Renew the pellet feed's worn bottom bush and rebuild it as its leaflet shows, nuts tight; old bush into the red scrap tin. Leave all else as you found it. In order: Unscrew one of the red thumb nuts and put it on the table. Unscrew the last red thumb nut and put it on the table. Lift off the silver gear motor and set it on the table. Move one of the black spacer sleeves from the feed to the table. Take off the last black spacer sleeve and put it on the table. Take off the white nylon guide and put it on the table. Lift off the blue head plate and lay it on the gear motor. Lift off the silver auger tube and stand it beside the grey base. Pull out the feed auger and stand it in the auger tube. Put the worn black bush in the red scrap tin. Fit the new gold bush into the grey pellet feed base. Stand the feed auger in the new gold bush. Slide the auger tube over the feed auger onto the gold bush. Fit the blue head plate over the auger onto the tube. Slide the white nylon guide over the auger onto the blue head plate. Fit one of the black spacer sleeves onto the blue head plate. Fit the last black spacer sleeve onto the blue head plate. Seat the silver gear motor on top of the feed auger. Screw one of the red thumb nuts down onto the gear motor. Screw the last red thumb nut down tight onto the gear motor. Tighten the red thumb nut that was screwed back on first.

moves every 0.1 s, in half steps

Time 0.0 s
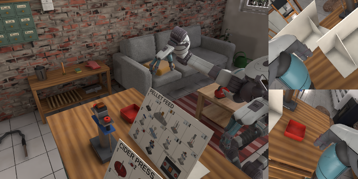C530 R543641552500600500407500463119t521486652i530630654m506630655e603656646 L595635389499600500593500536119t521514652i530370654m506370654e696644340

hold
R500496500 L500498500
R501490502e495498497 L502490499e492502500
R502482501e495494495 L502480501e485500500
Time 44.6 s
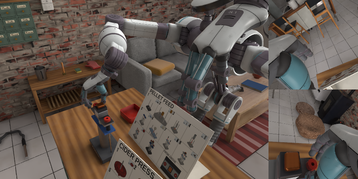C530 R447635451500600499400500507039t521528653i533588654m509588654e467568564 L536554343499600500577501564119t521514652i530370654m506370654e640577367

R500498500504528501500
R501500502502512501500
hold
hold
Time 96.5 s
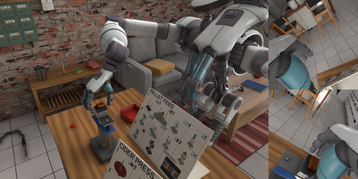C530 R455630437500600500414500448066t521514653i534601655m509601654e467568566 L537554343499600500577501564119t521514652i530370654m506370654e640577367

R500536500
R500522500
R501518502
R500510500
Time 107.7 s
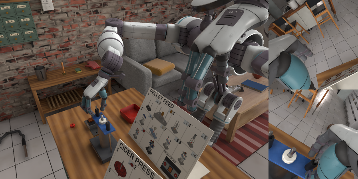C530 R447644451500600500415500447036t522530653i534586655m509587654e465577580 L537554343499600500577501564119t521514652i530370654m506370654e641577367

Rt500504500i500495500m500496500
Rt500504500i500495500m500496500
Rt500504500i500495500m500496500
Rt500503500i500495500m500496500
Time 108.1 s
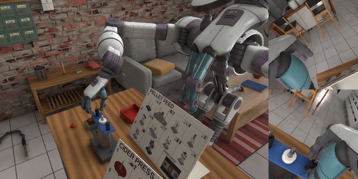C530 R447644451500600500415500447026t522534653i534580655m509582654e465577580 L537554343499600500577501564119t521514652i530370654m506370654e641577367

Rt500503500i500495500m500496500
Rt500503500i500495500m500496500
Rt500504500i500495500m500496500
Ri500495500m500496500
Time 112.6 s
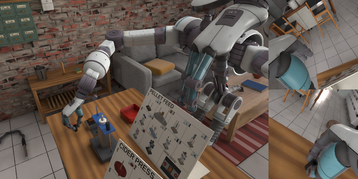C530 R409683467500600498415499447009t521541653i534570654m509571654e465599588 L536554343499600500577501564119t521514652i530370654m506370654e640577367

R501532502e501516498
R500520500e501510498
R500516500
R500510500
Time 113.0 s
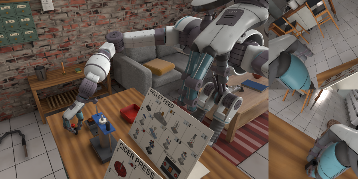C530 R408689467500600498415499447009t521541653i534570654m509571654e465601588 L537553343499600500577501564119t521514652i530370654m506370654e641577367

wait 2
Rt501510497i499495498m499496498
Rt500503499i500498499m500499499
Rt500499500i500501500m500501500
hold
Rt500499500i500501500m500501500
Rt500499500i500501500m500501500
R500502500t500497500i500503500m500503500
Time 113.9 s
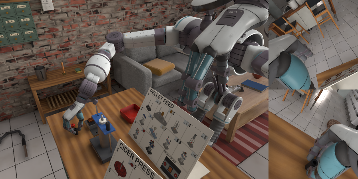C530 R409689467500600498415499447013t521538653i534572654m509572654e465601588 L537554343499600500577501564119t521514652i530370654m506370654e641577367

Rt500493500i500509500m500510500
Rt500492500i499512500m500512500
Rt500493500i499511500m500511500
Rt500497500i500506500
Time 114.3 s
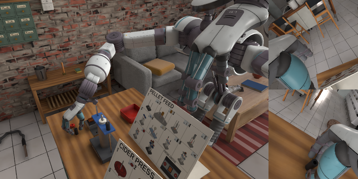C530 R409689467500600498415499447033t521531653i533584654m509584654e465602588 L537554343499600500577501564119t521514652i530370654m506370654e641577367

Rm500502500
R500498500
R500492500
R500480500
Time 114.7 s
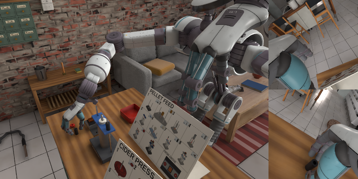C530 R409689467500600498415499447036t521530653i534586654m509586654e465601588 L537554343499600500577501564119t521514652i530370654m506370654e641577367

R500462500
R500442500
R500420500
R502404499
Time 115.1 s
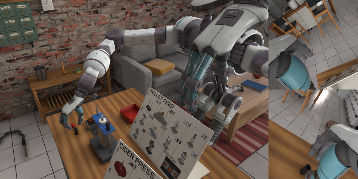C530 R408677467500600498415499447036t521530653i534586654m509586654e465596590 L536554343499600500577501564119t521514652i530370654m506370654e641577367

R509394493
R518390484e500442500
R532396474e500444492
R547404462e501446481
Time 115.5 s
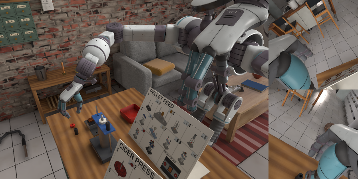C530 R412655464500600497415498447036t521530653i534586654m509586654e465585590 L537553344499600500577501564119t521514652i530370654m506370654e641577367

R559416452502500499500e500458471
R566418446e501454460
R574434444
R576436439502500499500
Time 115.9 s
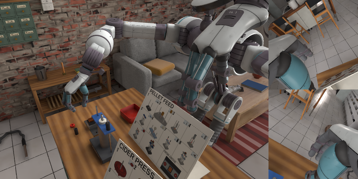C530 R426638454500600498415499447036t521530653i534586654m509586654e465576583 L537553343499600500577501564119t521514652i530370654m506370654e641577367

R580450438
R583454433
R587460432
R589468432502500499500
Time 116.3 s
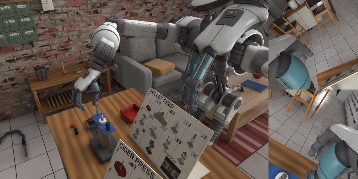C530 R443628440500600499415499448036t521530653i534586654m509586654e466570571 L537554343499600500577501564119t521514652i530370654m506370654e641577367

R585482433
R580492436e513482428
R567506448e512486440
R549516461e509498452
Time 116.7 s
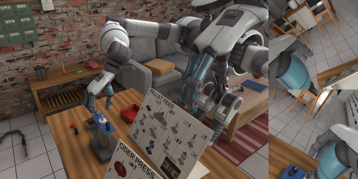C530 R460627427500600500415500448036t521530653i534586654m509586654e468566557 L537554343499600500577501564119t521514652i530370654m506370654e640577367

R528522480
R512522492
R502512499500500500500
hold
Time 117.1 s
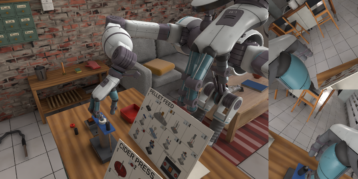C530 R463630424500600500415500448036t521530653i534586654m509586654e469568553 L536554343499600500577501564119t521514652i530370654m506370654e640577367

hold
hold
R499508498
R498516499
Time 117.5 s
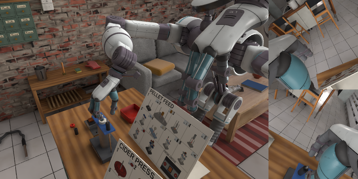C530 R463631424500600500415500448036t521530653i534586654m509586654e469568553 L537554343499600500577501564119t521514652i530370654m506370654e641577367

R498534501
R500544500
R500550500
R499542498
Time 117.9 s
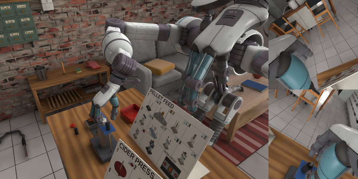C530 R463639424500600500415500448036t521530653i534586654m509586654e468572552 L536554343499600500577501564119t521514652i530370654m506370654e640577367

R500532500
R502522499
R500510500
R500504500
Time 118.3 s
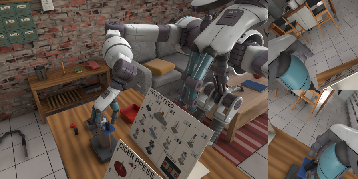C530 R463644424500600500415500448036t521530653i534586654m509586654e468575552 L537554343499600500577501564119t521514652i530370654m506370654e640577367

hold
hold
Rt500505500i500497500m500497500
Rt500506500i500496500m500496500
Rt500506500i500496500m500496500
